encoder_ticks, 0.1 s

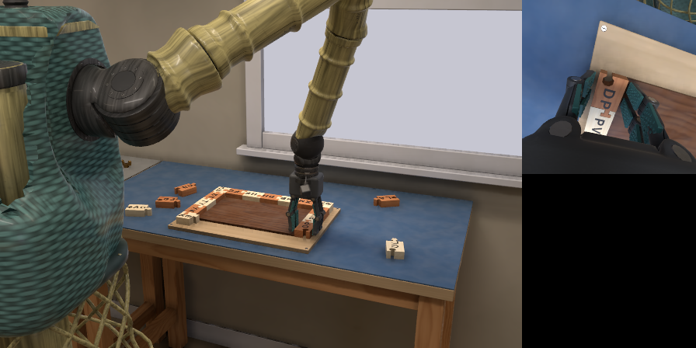R joints 133 41 -1 121 -82 -25 54, 550 -427 40, 0 1 -100, 10 100 1, 55. Torso joints 717. Base. Camera -841 -752 678, 90 29 -33, 30 -95 -1
3556,2511,2033,3425,1115,1762,2658,55,717,0,0,2048

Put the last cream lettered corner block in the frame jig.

3574,2513,2030,3431,1129,1753,2646,55,717,0,0,2048
